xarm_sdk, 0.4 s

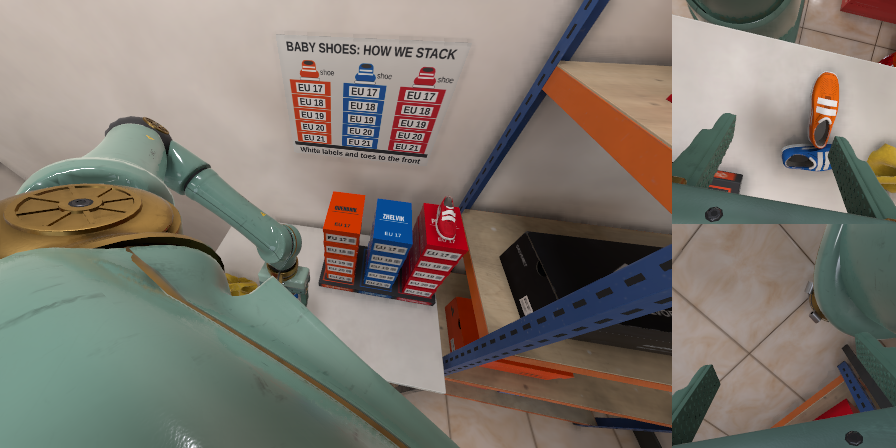R 26 -310 561, 0 1 -100, 1 100 1, 110. L 172 291 919, -18 -11 -98, -50 87 0, 76. Base. Head 41 50. Camera 86 50 1507, 48 42 -77, 65 -76 0
right.set_servo_cartesian([26.0, -310.0, 560.9, 179.7, 0.1, 179.3])
right.set_gripper_position(850)
left.set_servo_cartesian([172.3, 291.0, 918.8, -179.7, -12.4, -150.1])
left.set_gripper_position(585)
base.move(0.0, 0.0, 0.0)
head.move(40.9, 50.4)

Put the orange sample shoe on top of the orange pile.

left.set_servo_cartesian([111.0, 323.5, 854.2, -179.5, -14.0, -150.2])
